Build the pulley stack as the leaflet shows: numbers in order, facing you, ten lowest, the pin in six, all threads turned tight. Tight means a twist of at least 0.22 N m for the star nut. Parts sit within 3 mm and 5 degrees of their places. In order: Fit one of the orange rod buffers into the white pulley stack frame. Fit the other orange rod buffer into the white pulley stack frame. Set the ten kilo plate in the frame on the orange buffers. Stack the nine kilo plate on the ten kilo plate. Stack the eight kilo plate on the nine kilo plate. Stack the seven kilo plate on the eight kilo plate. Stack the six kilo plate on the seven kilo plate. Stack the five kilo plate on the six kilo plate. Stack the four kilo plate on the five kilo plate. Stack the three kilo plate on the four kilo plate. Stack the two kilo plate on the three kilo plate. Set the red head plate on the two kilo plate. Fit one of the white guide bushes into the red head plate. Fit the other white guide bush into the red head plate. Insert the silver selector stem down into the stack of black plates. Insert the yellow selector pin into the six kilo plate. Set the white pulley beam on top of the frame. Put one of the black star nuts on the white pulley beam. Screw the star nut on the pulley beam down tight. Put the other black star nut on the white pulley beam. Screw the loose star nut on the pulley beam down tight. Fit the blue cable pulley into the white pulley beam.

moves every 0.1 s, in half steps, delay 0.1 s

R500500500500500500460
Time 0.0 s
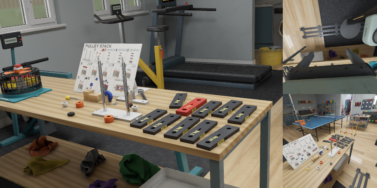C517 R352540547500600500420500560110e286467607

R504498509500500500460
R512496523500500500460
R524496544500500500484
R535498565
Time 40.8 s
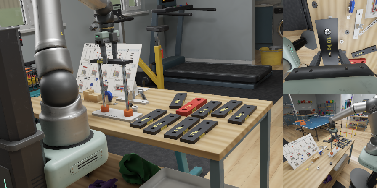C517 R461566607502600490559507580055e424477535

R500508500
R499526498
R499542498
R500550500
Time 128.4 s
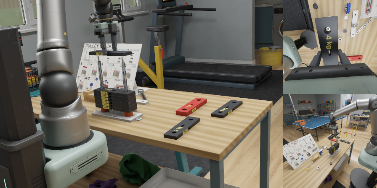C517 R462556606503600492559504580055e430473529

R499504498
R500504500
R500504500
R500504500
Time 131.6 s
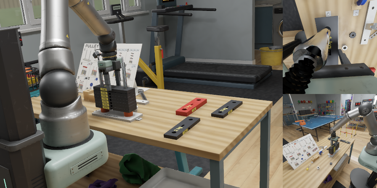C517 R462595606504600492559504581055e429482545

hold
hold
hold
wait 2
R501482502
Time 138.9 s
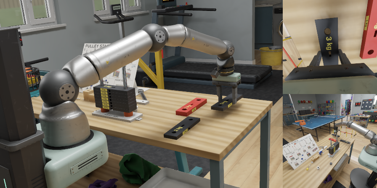C517 R584619595504600505422500562055e507536546

R500474500
R497452499
R491424500
R483406502502502499500
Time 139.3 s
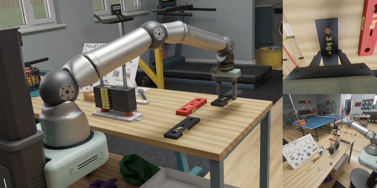C517 R583613595504600505422500562055e507533546

R472394503502506499500
R463390503500514500500
R451394505500524500500
R440398505500530500500e439420504
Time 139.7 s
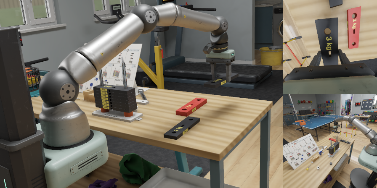C517 R575588596505600505429500570055e498514544

R429406506500538500500
R423414507500542500500
R414422507500542500500
R410426507500542500500
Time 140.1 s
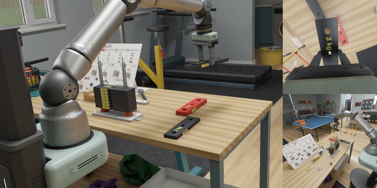C517 R561572597506600504450500587055e486501544

R404434510500544500500
R402442509500544500500
R397448509498542501500
R395452510499542503500
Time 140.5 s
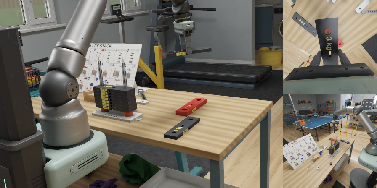C517 R537558599507600501485500599055e465486541

R392458512501542502500
R391464510500542500500
R389468511500544500500
R389474511500544500500
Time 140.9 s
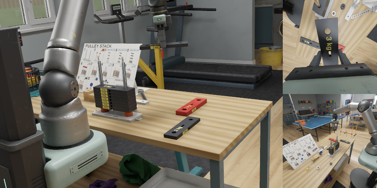C517 R514551602507600499519500598055e450478536

R388478509500544500500
R387482512500544500500
R387488512500542500500
R387494512501534502500
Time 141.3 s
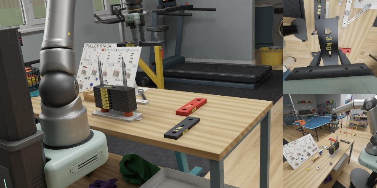C517 R492549604506600497547500588055e442474531

R389502511501520502500
R395508510500510500500
R412516508
R436522505
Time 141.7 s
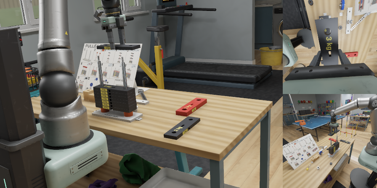C517 R469551606506600496559500581055e434472526

R463522503
R483516502
R496506500
hold
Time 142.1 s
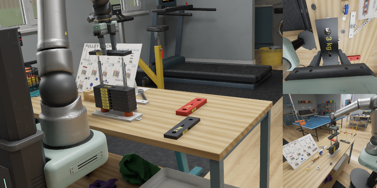C517 R461556607506600496559500581055e432472526

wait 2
R500496500
R499500498
R499504498
R499506498
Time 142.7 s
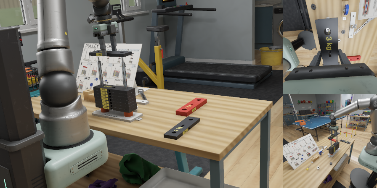C517 R461557607506600496559500581055e432472527

R500506500
R500504500
R500504500
R500504500
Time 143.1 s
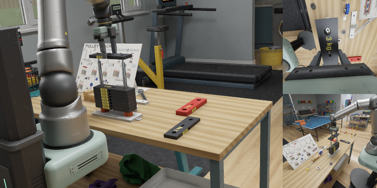C517 R461560607506600496559500581055e432472527

R500504500
R499504498
R499506498
R500506500
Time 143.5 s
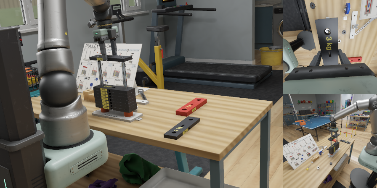C517 R461562607506600496559500581055e431473528

R500504500
R499504498
R499502498
R500498500
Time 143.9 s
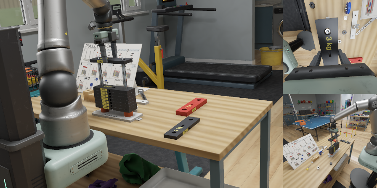C517 R461565607506600496559500581055e431473529

R500496500
hold
hold
R500506500
R500522500
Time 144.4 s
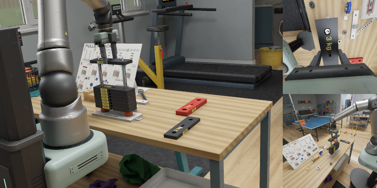C517 R461566607506600496559500581055e431473530

R500540500e491510522
R500548500500500500500e491514527
R500552500
R500554500
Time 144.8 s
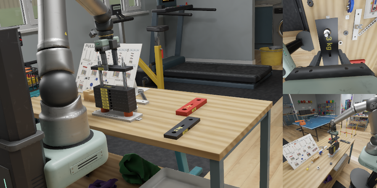C517 R461576607505600496559500581055e430476535

R500554500
R500550500
R502538499
R502526499
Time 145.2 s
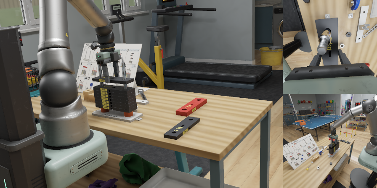C517 R461589607505600496559500581055e430479540

R500514500
R500506500
R500502500
hold
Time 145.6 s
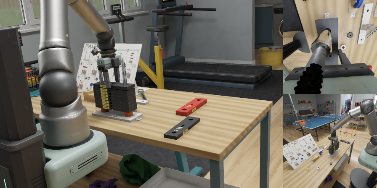C517 R461593607505600496559500581055e430480542

hold
R500494500500500500500
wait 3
R500500500500500500513
hold
hold
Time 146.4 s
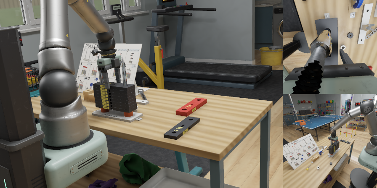C517 R461593607505600496559500580068e430480542

hold
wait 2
R500482500
R500462500
R500442500
